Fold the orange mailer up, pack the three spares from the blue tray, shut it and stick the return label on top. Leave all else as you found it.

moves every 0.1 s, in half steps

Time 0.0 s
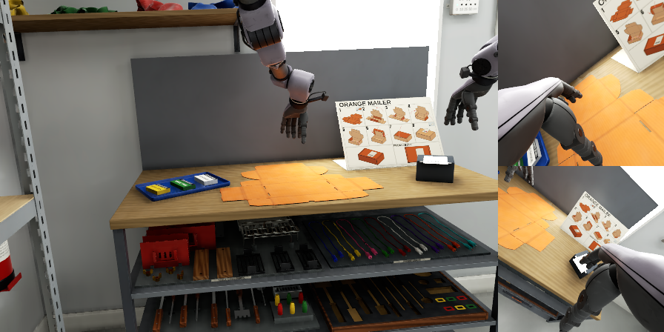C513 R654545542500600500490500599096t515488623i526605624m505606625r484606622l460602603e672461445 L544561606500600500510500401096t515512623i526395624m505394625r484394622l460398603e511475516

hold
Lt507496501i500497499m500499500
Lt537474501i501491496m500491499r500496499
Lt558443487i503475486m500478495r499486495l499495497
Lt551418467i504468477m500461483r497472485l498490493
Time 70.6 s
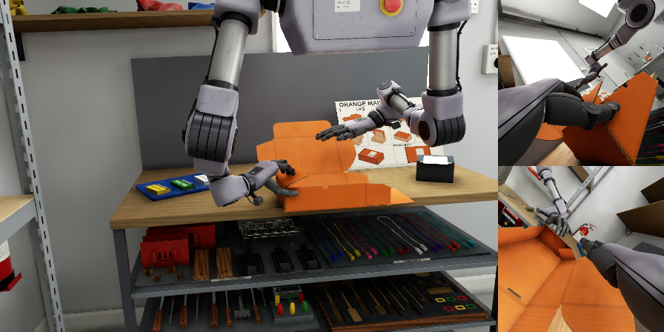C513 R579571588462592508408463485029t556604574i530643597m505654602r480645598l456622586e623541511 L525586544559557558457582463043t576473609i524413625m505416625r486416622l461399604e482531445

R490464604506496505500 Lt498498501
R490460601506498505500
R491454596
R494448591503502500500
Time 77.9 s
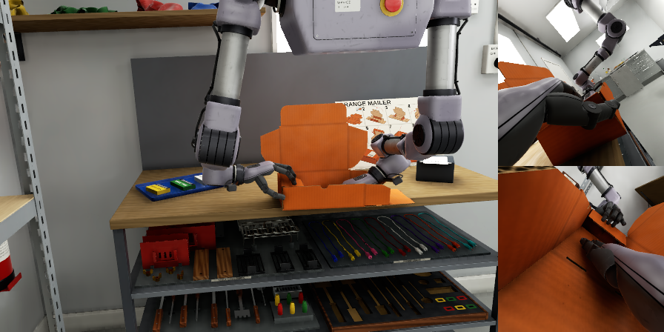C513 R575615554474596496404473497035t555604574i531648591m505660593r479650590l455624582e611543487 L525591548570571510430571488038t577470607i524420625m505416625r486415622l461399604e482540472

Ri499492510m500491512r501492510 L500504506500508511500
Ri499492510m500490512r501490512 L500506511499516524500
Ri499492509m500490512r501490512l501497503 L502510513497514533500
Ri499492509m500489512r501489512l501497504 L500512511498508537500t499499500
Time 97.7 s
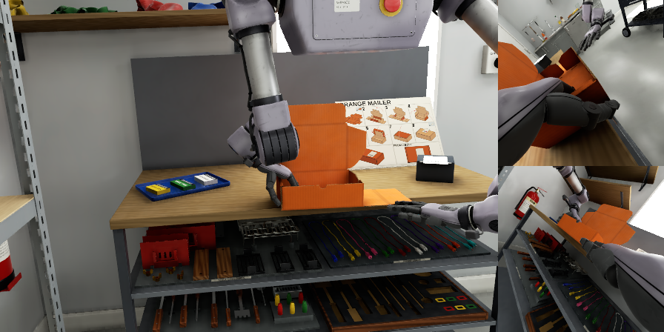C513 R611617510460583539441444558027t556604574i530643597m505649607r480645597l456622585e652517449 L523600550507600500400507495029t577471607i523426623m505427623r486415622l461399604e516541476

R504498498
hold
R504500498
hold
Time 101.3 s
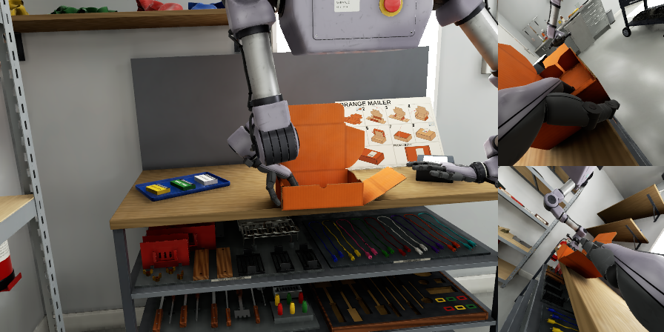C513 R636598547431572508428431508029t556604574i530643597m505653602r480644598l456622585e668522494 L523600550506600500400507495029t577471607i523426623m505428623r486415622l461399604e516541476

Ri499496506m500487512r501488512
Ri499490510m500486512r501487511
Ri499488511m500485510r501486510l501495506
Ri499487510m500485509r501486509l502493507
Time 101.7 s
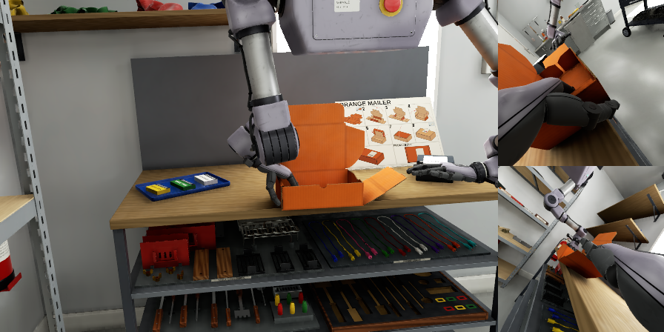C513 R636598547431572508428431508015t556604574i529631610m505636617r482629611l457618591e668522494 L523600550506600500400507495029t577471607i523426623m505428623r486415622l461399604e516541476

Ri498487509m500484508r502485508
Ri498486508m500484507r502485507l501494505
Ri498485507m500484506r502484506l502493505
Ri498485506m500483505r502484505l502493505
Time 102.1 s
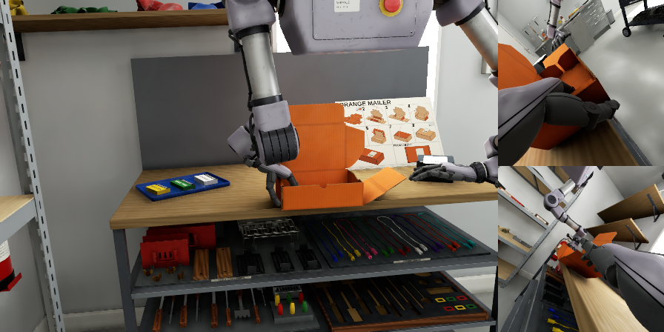C513 R636598547431572508428431508000t556604574i527612621m505613627r484607622l459608599e668522494 L523600550506600500400507495029t577471607i523426623m505428623r486415622l461399604e516541476

Ri498485505m500483504r501487503l501495504
Ri498484504m500487502r501491501l501495503
Ri499486503m500491500r501494500l501497502
R499498499i499490501m500494499r500495500
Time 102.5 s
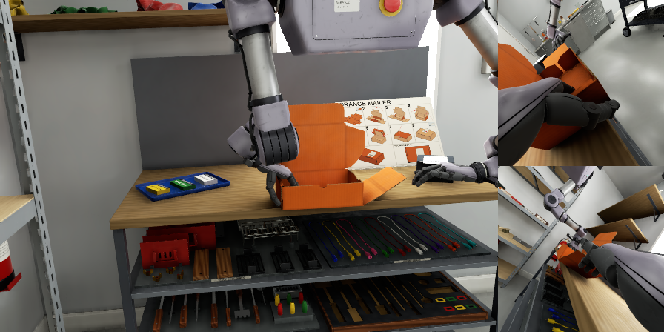C513 R636598547431572508428431508000t556604574i525593626m505597630r485595624l461601604e668522494 L523600550506600500400507495029t577471607i523426623m505428623r486415622l461399604e516541476

R484496499i499493500m500495499r500495499
R467494500i500495500m500495499r500495499
R459492500i500495499m500495498r500496499
R459490500i500496499m500495498r500495499
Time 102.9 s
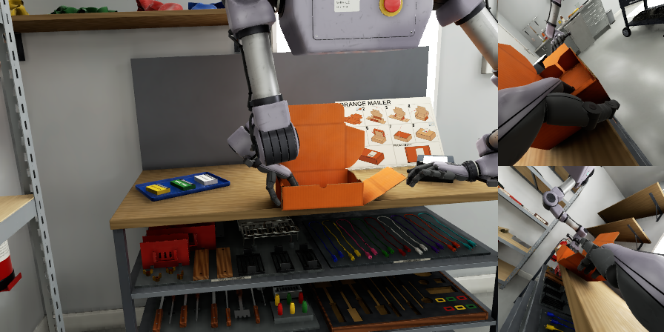C513 R629597547432572508428431508000t556604574i524586626m505590628r485589623l460602603e668522490 L523600550506600500400507495029t577471607i523426623m505428623r486415622l461399604e516541476

R458488498m500495498r500495499
R456482500500502503500i500499500m500495498r500496499
R459464497500506503500
R456442497502508504500m500498499
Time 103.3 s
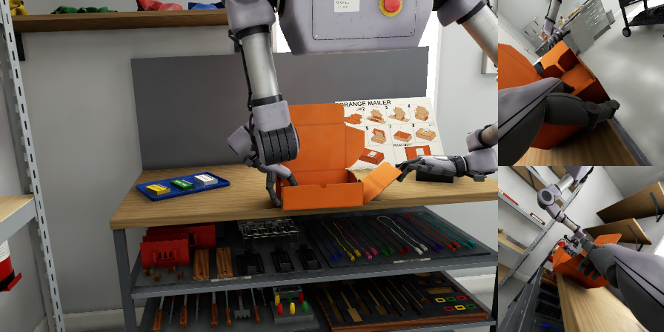C513 R620591547431572510429430510000t556604574i524584625m505584626r486584622l460602603e668521485 L523600550507600500400507495029t577471607i523426623m505428623r486415622l461399604e516541476

R449438501500502503500m500498499
R439446509500494503500m500499498
R430458511500490503500
R425468509500492503500m500502500
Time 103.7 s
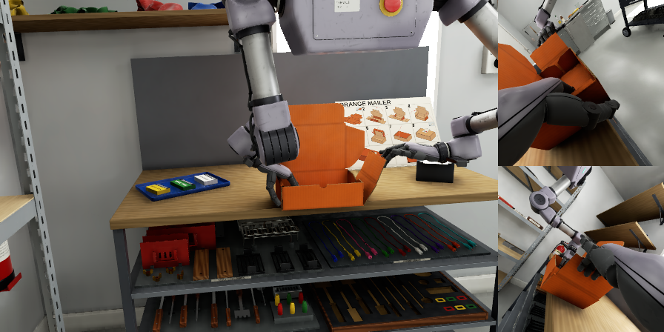C513 R606580549429571507430429507000t556604574i524584625m505582624r486584622l460602603e669519481 L523600550506600500400506495028t577471607i523426623m505428623r486415622l461399604e516541476

R422474509502492504500m500504502
R421480508500494506500m500505502
R421492508500494506500m500505502
R421506505500494506500i500502500m500501501
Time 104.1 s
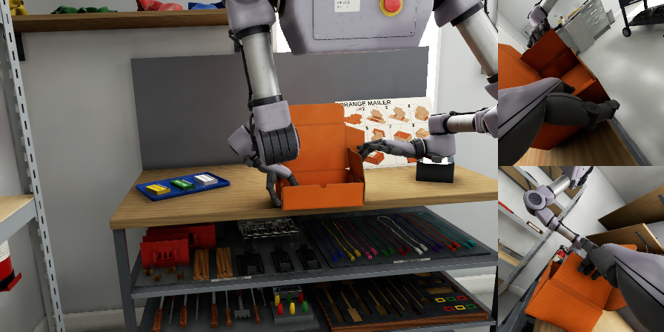C513 R589577551427568504432426504000t556604574i524583625m505587626r486584622l460602603e657528479 L523600550506600500400506495028t577471607i523426623m505428623r486415622l461399604e516541477

R434522506501496501500i500503500m500498500
R449534507500496497500i500504500m500496499
R462542505500498492500i500504500m500495498
R472550501500498486500m500495498
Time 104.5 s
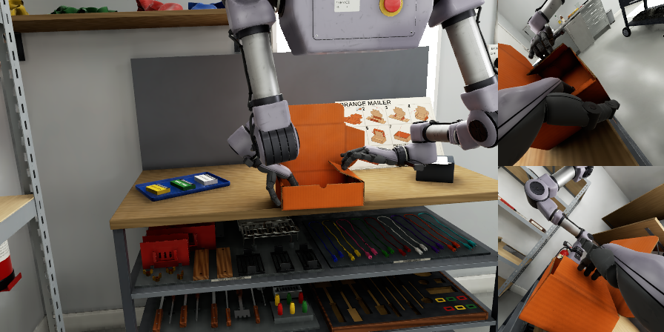C513 R579583552428569502431427502000t556604574i524586625m505584625r486584622l460602603e642536480 L523600550506600500400506495028t577471607i523426623m505428623r486415622l461399604e516541476

R487554499499500480500i500499500m500496498
R501552499498500476500i500498500m500497500
R511542500499500469500i500497500m500499501
R517528500500498465500m500500503
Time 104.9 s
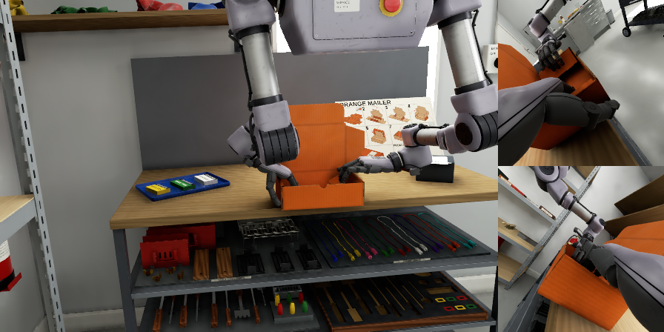C513 R578593552440580502420440502000t556604574i524585625m505583624r486584622l460602603e634539480 L523600550506600500400506495029t577471607i523426623m505428623r486415622l461399604e516541477

R516516501499498463500m500500503
R511506503497498462500m500500503
R507504501499498460500m500499501r500499499
R504504498499500460500i500498500m500497499
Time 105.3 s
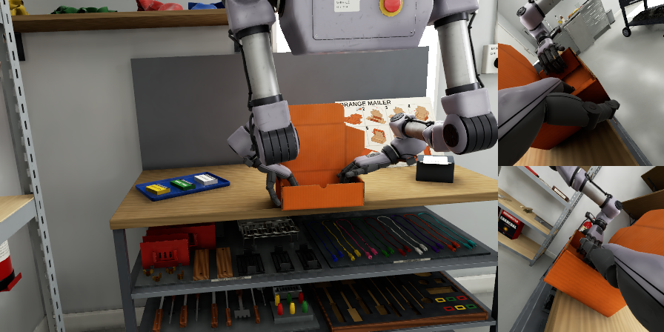C513 R581596553467594500406467500000t556604574i524585625m505586627r486585621l460602603e626540478 L523600550506600500400506495029t577471607i523426623m505428623r486415622l461399604e516541476

R504506498499500460500m500498498r500498499
R508506500500500462500i500498501m500500497r500498500
R514504500500500465500m500500497r500498501
R520500499500500467500r500499502
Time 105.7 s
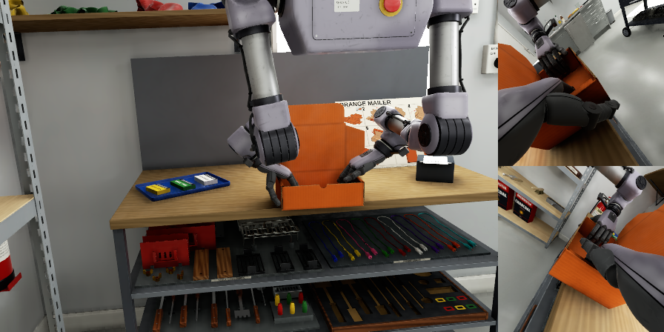C513 R583597553489599500401489501000t556604574i524584626m505585624r486584621l460602603e611541476 L523600550506600500400506495029t577471607i523425623m505427623r486415622l461399604e516541477

R523498499499500477500i500499500m500499499
R525498499500500486500i500497499m500497501r500497501
R531498499500500489500i500497499m500493502r501494500
R531496499500500489500m500492503r501489499
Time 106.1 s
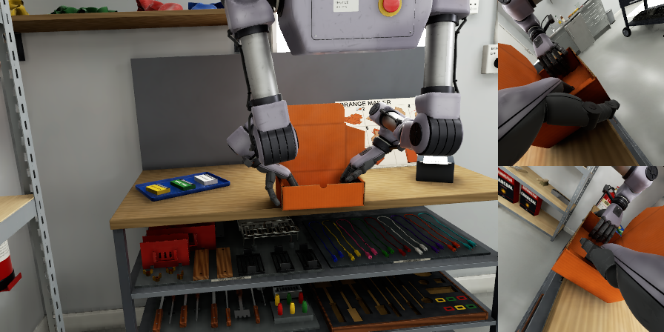C513 R587595553501600500400501500000t556604574i524590625m505591625r485591623l460602603e607541477 L522600550507600501400507495032t577471607i523422623m505424623r486415622l461399604e516541476

Ri499490500m500491502r501486499 L503526494499500507500
R521500501i499488500m500490501 L503526494
Rm500489500
Rm500490500
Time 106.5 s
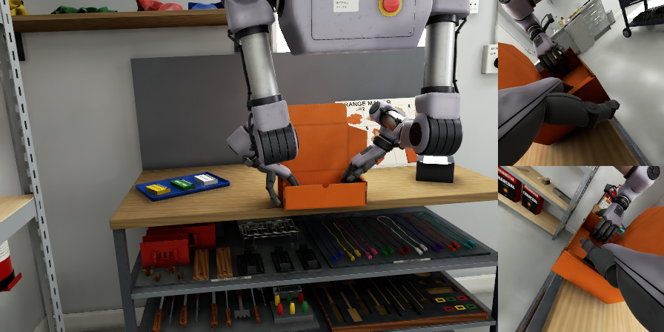C513 R588595553502600500400502500000t556604574i524587625m505589627r486588622l460602603e607541477 L523600551507600500400507495034t577471607i524419624m505422624r486415622l461399604e516541477

hold
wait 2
R514502502 L496526496 B498500500
R512502508 L493526502 B495498500
R506504514 L490526507 B492497500
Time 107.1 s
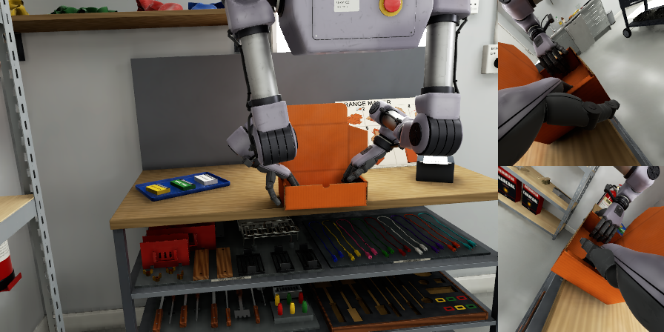C513 R588595553502600500400502500000t556604574i524587625m505588627r486587622l460602603e607541477 L523600551507600500400507495036t577471607i524418624m505421624r486415622l461399604e515542477

R505502518m500492500r501489499 L489526512 B490496500
R503502523 L486526515 B488495500
R503504523m500492500r501489499 L486526517 B487495500
R503502523m500491501 L488526516 B488495500
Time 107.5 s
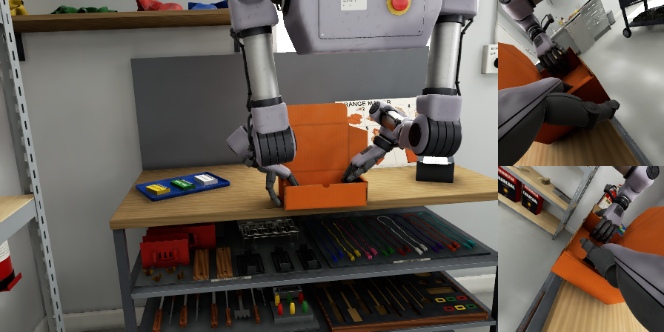C513 R588595553502600500400502500000t556604574i524586625m505588627r486586622l460602603e606542477 L523600551507600500400507495035t577471607i524418624m505422624r486415622l461399604e514542476

R505504521 L488526513 B489495500
R508504518r501489499 L489526509 B491496500
R512504511m500491500 L493526504 B493497500
R514504505r501488499
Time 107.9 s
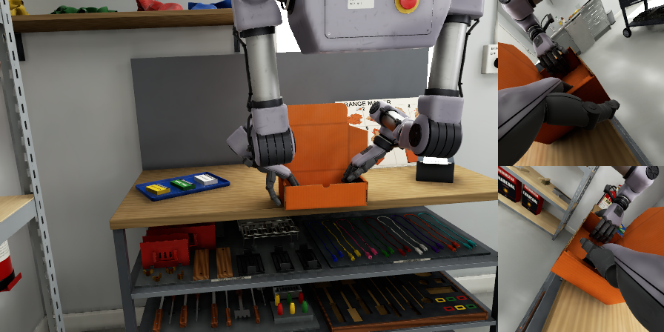C513 R588595553502600500400502500000t556604574i524586625m505587628r486586622l460602603e606542477 L523600551507600500400507495035t577471607i524418624m505422624r486415622l461399604e514543476

hold
hold
hold
R513502498500500497500 L506514497499500504500
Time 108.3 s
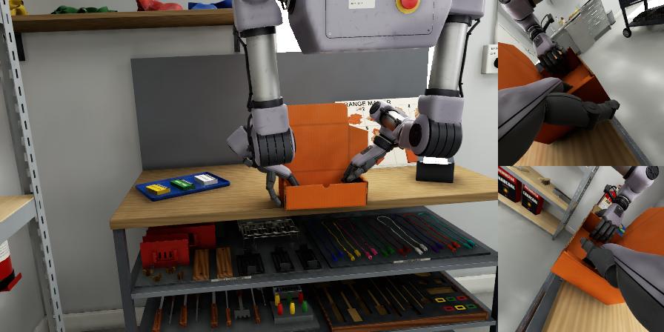C513 R588595553502600500400502500000t556604574i524585625m505587628r486585622l460602603e606542477 L523600551508600500400508495036t577471607i524418624m505422624r486415622l461399604e514543476

R518502498498502496500 L505522494499500507500
R518504501 L504516496499496510500
R517506502501500496500m500493500 L501506496499492510500
R516506504m500492500 L490502496
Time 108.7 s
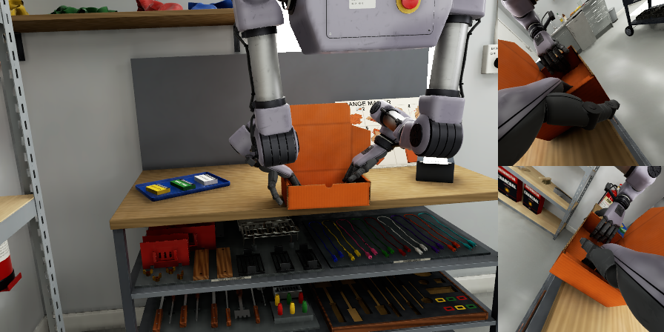C513 R589595553503600500400503500000t556604574i524582625m505584628r486582622l460602603e607542477 L524600551506600500400506493035t577471607i524417625m505423624r486415622l461399604e516543476

R509506505 L477500498502498507500m500502500
R503508506499498499500m500494500r500494499 L467492500500500511500l500498499
R506508503m500492500 L465484500499498516500m500501500
R513506501 L469490501499496513500l500501501
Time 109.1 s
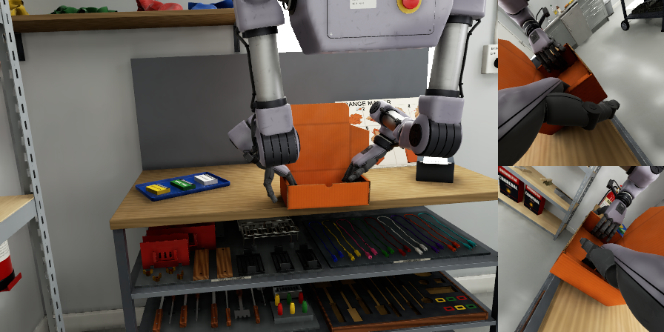C513 R589595554502600500400502498000t556604574i524583625m505585629r486583622l460602603e607542479 L520598551498600500400498493037t577471607i524419625m505419625r486415622l460395601e516543476

R520506499r501491499 L475502501l501504502
R524506501r501490499 L477506501l501507504
R527506501 Ll501507504
R528506499 L483502500r500502500l501505503
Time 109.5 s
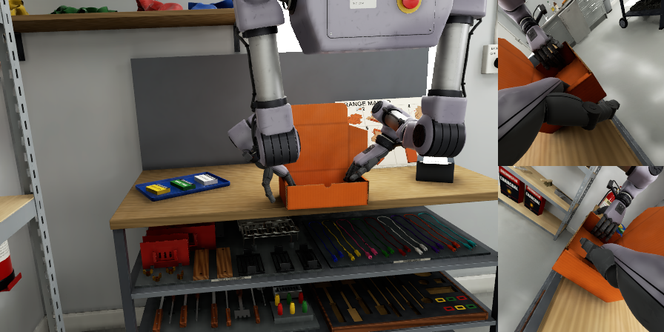C513 R590595555502600500400502498000t556604574i524586625m505588630r486586622l460602603e609542479 L518598551496600500400496494039t577471607i524416625m505417626r486415622l460397603e516542476

R527504498 Lr500501500l501506503
R521504498 Ll501506503
R517504500
Ll501505503
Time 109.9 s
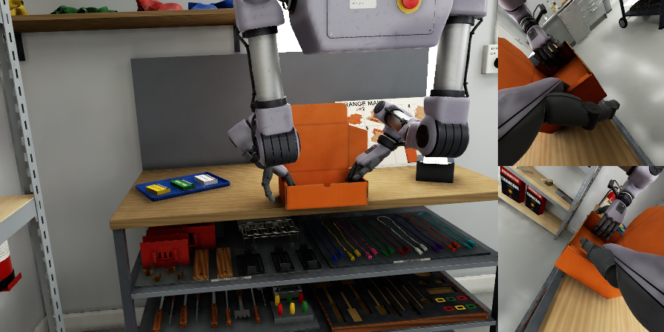C513 R592595554502600500400502498000t556604574i524586625m505586630r486586622l460603603e611543479 L518598551496600500400496494038t577471607i524417625m505417626r486416622l461400604e516543476

hold
Rl500499501
Ll501503502
R514506500l500498501 Ll500499500
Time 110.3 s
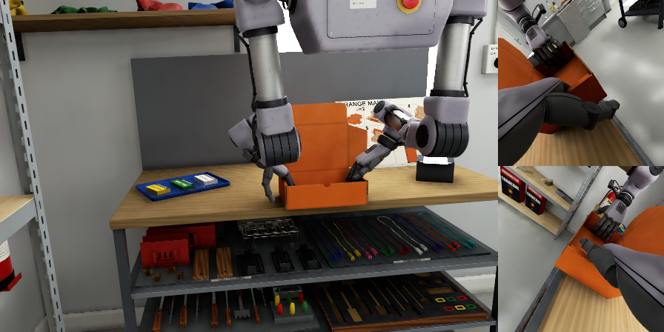C513 R592594554502600500400502498000t556604574i524586625m505586630r486586622l460602603e610542479 L518598551495600500400495494038t577471607i524417625m505417626r486416622l461400604e516542476

R517514500500502494500 Ll499496498
R517520500501502493500 Ll499496498
R517522500500502492500l501497501 Ll499497498
R518526501500502489500l501496502 Ll500501500
